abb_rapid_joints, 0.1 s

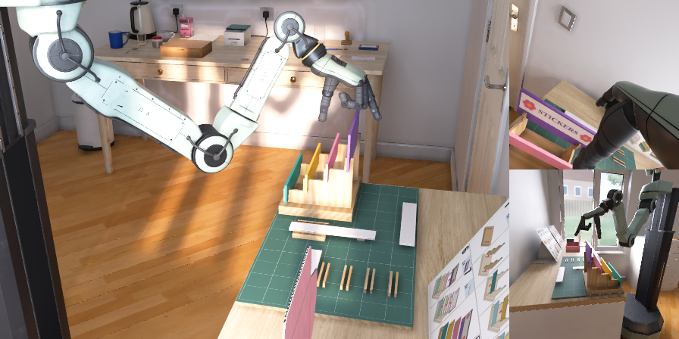R joints -28 42 106 -26 -109 22, 685 242 279, 12 1 -99, 98 -19 12, 81, tips 19 -13 147, 20 123 149, 8 52 92, -13 48 80. Torso joints 621. Base. Camera 594 -1201 793, -9 90 -42, 100 9 -2
MoveAbsJ [-28.2,42.4,105.8,-25.9,-108.8,22.4], vmax, fine, tool0;
g_MoveTo 80.9;
Set_thumb [19.1,-12.8,147.4];
Set_index [19.9,122.5,149.2];
Set_middle [8.0,51.8,92.1];
Set_ring [-13.2,48.0,80.0];
Set_torso [621.4];
Set_base [0.0,0.0,0.0];

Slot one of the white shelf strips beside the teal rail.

MoveAbsJ [-28.1,42.3,106.0,-25.8,-108.9,22.3], vmax, fine, tool0;
g_MoveTo 75.1;
Set_thumb [19.2,-5.8,148.4];
Set_index [18.9,119.5,149.2];
Set_middle [7.6,52.6,90.1];
Set_ring [-13.2,48.4,79.5];
Set_base [0.1,0.0,0.0];
